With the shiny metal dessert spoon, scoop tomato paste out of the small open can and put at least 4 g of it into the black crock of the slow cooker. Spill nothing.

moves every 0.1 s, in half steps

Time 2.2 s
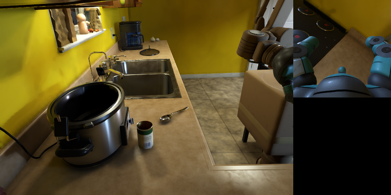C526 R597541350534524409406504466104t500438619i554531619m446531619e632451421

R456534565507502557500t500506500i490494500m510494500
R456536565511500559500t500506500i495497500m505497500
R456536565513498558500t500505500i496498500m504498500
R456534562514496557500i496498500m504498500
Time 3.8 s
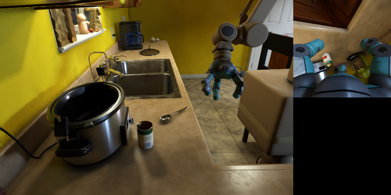C526 R560571404483583447496445416085t500448619i546526619m454526619e631450435

R453536565538470535500
R453538565540470534500
R453538565541468531500
R453536565543466527500
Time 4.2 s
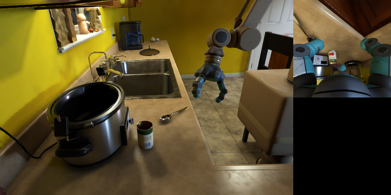C526 R552578416474589463522468408085t500448619i546526619m454526619e625453437

R453536565544466525500
R455536563543466520500
R455536563544466517500
R458534557542468514500
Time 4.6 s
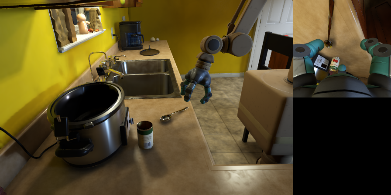C526 R542587431467593486550504413085t500448619i546527619m454526619e617457438

R464528548538472512500
R472522539529478508500
R479516527522484505500
R487510517514492503500
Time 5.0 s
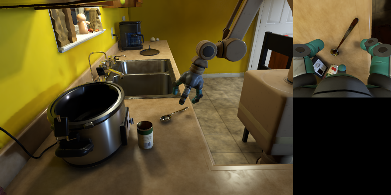C526 R536591439463593498561523424085t500448619i546527619m454526619e611461439

R494504506
hold
R500500500
hold
R497502499501498497500t500504500i497498500m503498500
